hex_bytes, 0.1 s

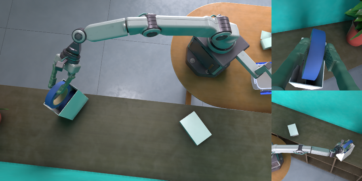R -294 889 197, -48 48 -73, -82 6 57, 24. Camera 1200, 0 98 20, 100 0 0

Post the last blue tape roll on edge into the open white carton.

75A81C8668297E284BD0A
